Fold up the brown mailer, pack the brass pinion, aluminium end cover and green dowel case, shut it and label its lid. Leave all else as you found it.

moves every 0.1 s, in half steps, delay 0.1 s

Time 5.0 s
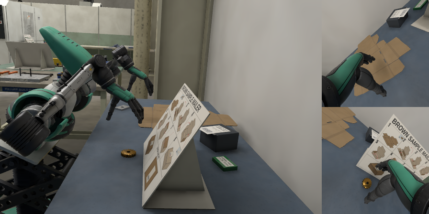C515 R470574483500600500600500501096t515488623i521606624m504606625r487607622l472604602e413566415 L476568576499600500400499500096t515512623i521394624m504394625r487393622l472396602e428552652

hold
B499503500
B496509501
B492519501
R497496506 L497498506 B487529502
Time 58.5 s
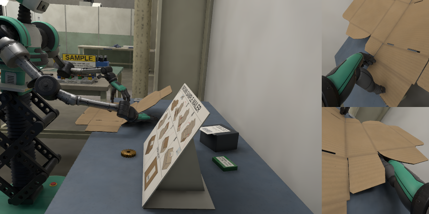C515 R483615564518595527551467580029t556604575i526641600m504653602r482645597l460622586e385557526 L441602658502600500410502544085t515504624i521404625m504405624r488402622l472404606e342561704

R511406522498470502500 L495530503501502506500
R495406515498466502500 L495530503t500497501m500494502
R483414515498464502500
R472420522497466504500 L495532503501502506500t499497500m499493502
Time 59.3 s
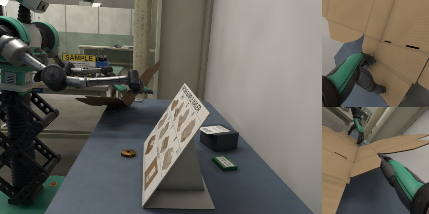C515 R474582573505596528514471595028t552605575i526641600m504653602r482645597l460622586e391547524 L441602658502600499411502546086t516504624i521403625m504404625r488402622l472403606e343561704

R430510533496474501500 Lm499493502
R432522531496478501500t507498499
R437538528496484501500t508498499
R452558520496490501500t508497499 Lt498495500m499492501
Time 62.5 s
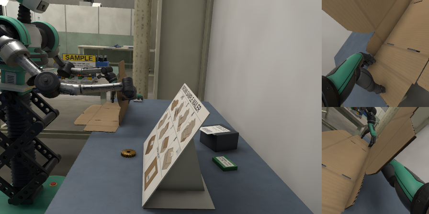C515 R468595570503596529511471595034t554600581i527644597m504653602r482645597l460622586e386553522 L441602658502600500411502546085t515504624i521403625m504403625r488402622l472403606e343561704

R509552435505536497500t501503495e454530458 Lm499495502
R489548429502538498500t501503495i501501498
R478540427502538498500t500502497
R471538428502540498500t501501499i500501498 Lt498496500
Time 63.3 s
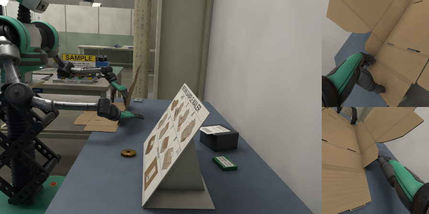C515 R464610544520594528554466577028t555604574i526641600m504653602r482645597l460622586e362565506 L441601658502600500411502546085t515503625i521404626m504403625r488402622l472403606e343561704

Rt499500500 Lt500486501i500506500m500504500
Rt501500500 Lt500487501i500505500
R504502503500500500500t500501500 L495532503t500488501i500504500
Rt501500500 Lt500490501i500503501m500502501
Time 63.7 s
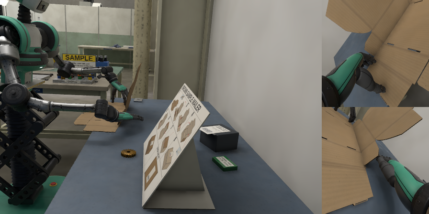C515 R464610544520594528554466577028t555604574i526641600m504653602r482645597l460622586e362565506 L441602658502600500411501546084t516504624i521406626m504404624r488402622l472403606e343561704

R485504508500506500500t501500500 Lt500493501i500501501m500501501
R451506516500516500500 Lt500495501
R428506529500520502500 Lt499496501i500499500
R426502542500518500500t502499500 Lt499497501
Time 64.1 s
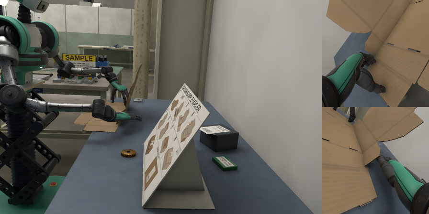C515 R458610545522594526559466573028t555604574i526641600m504653602r482645597l460622586e351567503 L441602658502600500411502546084t516504624i521406626m505404625r488402622l472403606e343561704

R451502540500504500500t502499500
R488504524500484500500 Lt500493501i500501500
R521502508500470502500t503499500 Lt500489501i500503500m499503501
R535502500500462502500t503499500 Lt500486501i500505501
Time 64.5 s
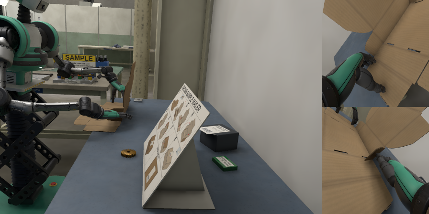C515 R449610551522594526560466572028t554604574i526641600m504653602r482645597l460622586e346568501 L441602658502600500411501546084t515503625i521405626m505403625r488402622l472403606e343561704

R534500502500462500500t503499500
R532500505500462500500 Lt500489501i500504501
R531500509498462500500 Lt500491501i500503500
R532500513498462502500 Lm500503501
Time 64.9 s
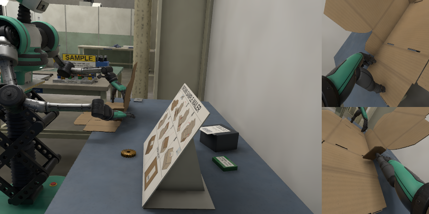C515 R455610551515594531540465585029t556604575i526641600m504653602r482645597l460622586e360566505 L441602658502600500411502546084t515503625i521405626m504403625r488402622l472403606e343561704

R530500515498462502500 Lt500492501i500502500m500502501
R526502516500462502500 Lt500493501i500501500
R517502521500464500500 Lt500495501
R508500528498466500500t499500500 Lt500496501i499500500m499501501
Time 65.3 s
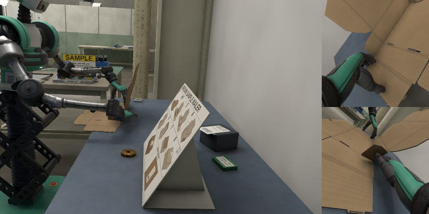C515 R460610554506594534516465593029t557603574i526641600m504653602r482645597l460622586e376559513 L441602658502600500411502546084t515503625i521406626m505403625r488402622l472403606e343561704

R501502543498474500500 Lt500497501i500499500
R500502559498488502500t498501500i503503495 Lt500497500
R500504571i503503495 Lm500500501
R501504577i504503494
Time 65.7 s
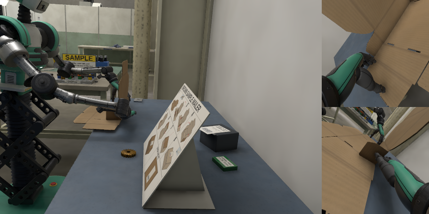C515 R460610563500594535499465594030t559603574i525641600m504653602r482645597l460622586e384556522 L441602658502600500411502546084t515504624i521406626m504404625r488402622l472403606e343561704

R501504565498504500500i503503494
R502504539i503503494
R501504494t497501499i504503494 Li500498500
R500504451i504503493 Lt500498501
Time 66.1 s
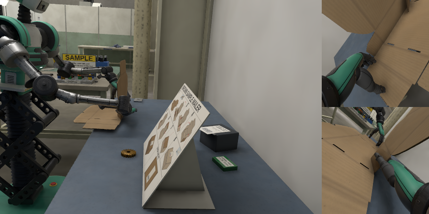C515 R459610572500594535501465594030t558603574i525642599m504653602r482645597l460622586e383558524 L441602658502600500411502546084t515504624i521406626m505404625r488402622l472403606e343561704

R499504419498504500500t495502500i504504492
R498502404498506500500i504503493
R493502406500512500500t499501500i503501496
R487502407500520500500t501500500i502501498e457506440 Lt500497501i499499500
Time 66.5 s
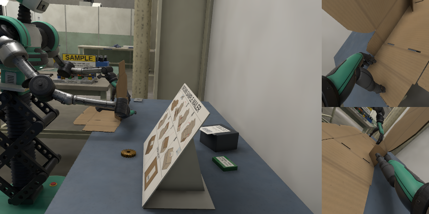C515 R459610559501594534503466594030t554605574i528646592m504653602r482645597l460622586e382557518 L441602658502600500411502546084t515504625i522406626m505404625r488402622l472403606e343561704

R486502427500520500500i501500500 Lt500494501i499500500m499501501
R492502462t501499501i500500502 Lt500492501i499501500
Rt500500501i498498505 Lt500489501i500503501m500503501
R506502503t501499500i497497505 Lt501487501i500505501
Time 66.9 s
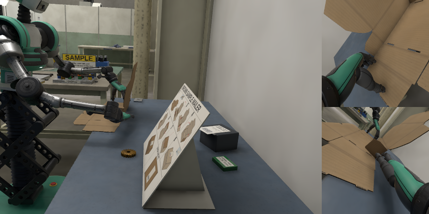C515 R457610544506594534513465593031t556604574i529647591m504653602r482645597l460622586e375558509 L441602658502600500411501546084t515503625i521405626m504403625r488402622l472403606e343561704

Ri498498504
Rt496502500i499498503
Rt498501500
Rt493503500i500499501
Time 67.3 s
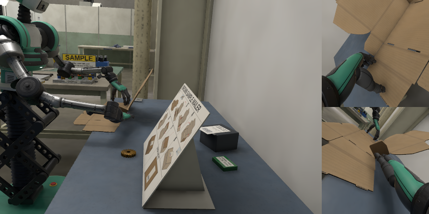C515 R457610544505594534513466593030t556604574i527644596m504653602r482645597l460622586e375558509 L441602658502600500411502546083t515503625i521406626m505403625r488402622l472403606e343561704

R506502499500504502500t495502500 Lt500489501i500503500
R522502488500516502500t497501500
R539502474500526500500t501500500 Lt500490501m499503501
R545502475500528500500 Lt500492501i500502500m499502501
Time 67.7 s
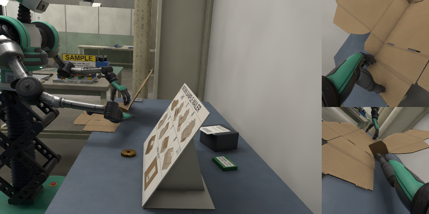C515 R458610543506594534517466592028t552605574i527643597m504653602r482645597l460622586e375558509 L441602658502600500411502546084t515503625i521406626m505403625r488402622l472403606e343561704

R536504488498524500500t502499500 Lt500494501i500501500
R516506515496510501500 Lt500495501m499501501
R496508538496496501500t501499500 Lt500496501i500499500
R485508552496490501500t502499500
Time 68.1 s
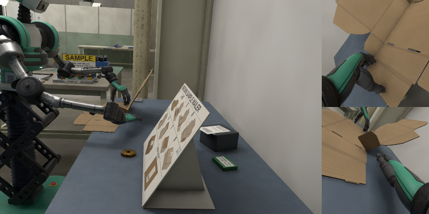C515 R464611540511594532531467589029t554605574i527643597m504653602r482645597l460622586e375558509 L441602658502600500411502546084t515504624i521406626m505404625r488402622l472403606e343561704

R483510556496488501500 Lt500497500
R483510556496488501500t501500500 Lt500498500
R485506552496488501500 Lt500497500
R490500537498488502500
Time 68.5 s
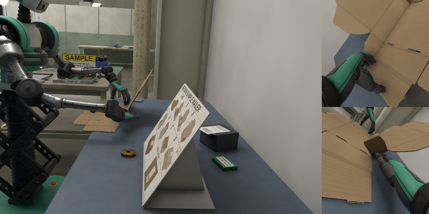C515 R460612551508595529524469592030t556604574i527643597m504653602r482645597l460622586e374560511 L441602658502600500411502546084t515504624i521406626m504404625r488402622l472403606e343561704

R490492525498488502500i501500500 Lt500497501m500500501
R492486513500488500500i502500500 Lt500498501
R492484513500490500500 Li500498500
R492484513500490500500 Lt500498500
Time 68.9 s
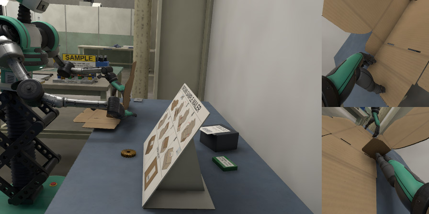C515 R458610556506596529517471594029t556604574i525642598m504653602r482645597l460622586e374561512 L441602658502600500411502546084t515504624i521406626m505404625r488402622l472403606e343561704

R494486513498490500500i503501500 Lt500497500
R505494505498496500500 Lt500494501i499500500m499501501
R517502495500504500500i504501499 Lt501495501
R521508473502514500500 Lt501496501i500499500
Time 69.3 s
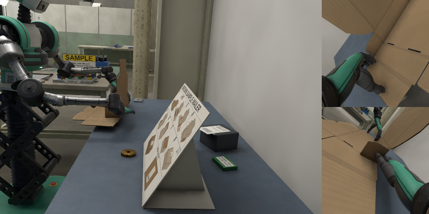C515 R457608557504596529513471595029t556604574i527643598m504653602r482645597l460622586e375560512 L441602658502600500411502546084t514504624i521406626m504404625r488402622l472403606e343561704

R520508453502522498500i501500499 Lm500500501
R516510442504526499500i499500500 Lt501497501
R516508440504528499500i498500500
R514510441504528499500i498500500 Lt501496501
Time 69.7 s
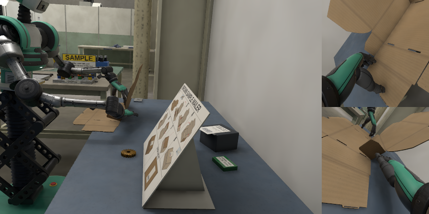C515 R460609549508595530524469592028t556604574i528641600m504653602r482645597l460622586e372560510 L441602658502600500411502546084t514503625i521406626m505403625r488402622l472403606e343561704

R515508446504526499500 Lt501492501i500502500m499502501
R510508467502516498500i500500499 Lt501487501i500504500m499503501
R506506487i500500499 Lt501486501i500505501
Ri501504495 Lt501487501
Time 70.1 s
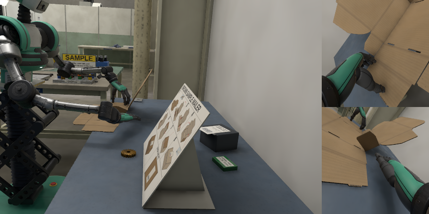C515 R462610539514594531539466585027t556604574i526639602m504653602r482645597l460622586e368561507 L441602658502600500411501546084t514503625i521406626m505403625r488402622l472403606e343561704

Lt501490501i500503501
Lt501492501i500502500m499502501
Lt501493501
Ri500503496 Lt501494501i500501500
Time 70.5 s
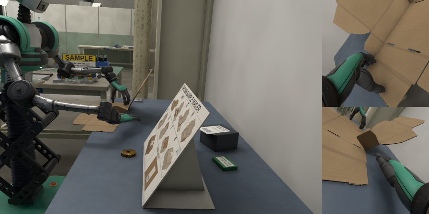C515 R462610539515594531539466586028t556604574i527640601m504653602r482645597l460622586e368561506 L441602658502600500411502546084t514503624i521405626m505403625r488402622l472403606e343561704

R508502503 Lt501496501i499500500m499501501
R507502505 Li500499500
Lt501497501
R504504503 Lt501497500
Lt501496501
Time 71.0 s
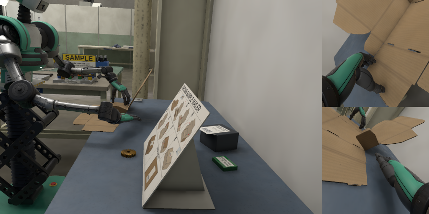C515 R463610539515594531539466586028t556604574i526640601m504653602r482645597l460622586e369561507 L441602658502600500411502546084t514503625i521406626m504403625r488402622l472403606e343561704

Lt501493501i500501500m500502501
R484500499500504502500e475504480 Lt501494501m500501501
R446498497497510504500 Lt501495501
R410498493493516505500 Li499500500
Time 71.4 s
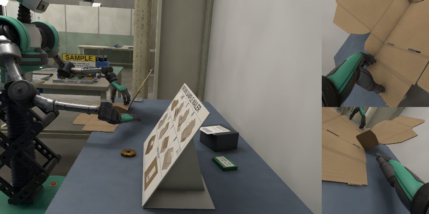C515 R462610539515594531540466585028t556604574i526640601m504653602r482645597l460622586e367561506 L441602658502600500411502546084t514503625i521406626m505404625r488402622l472403606e343561704

R395496495493518505500 Lt501496501i500499500
R395496495493518505500 Lt501497500
R397496497493516507500 Lt501496500
R397496497493516507500 Lt501495501i500501500
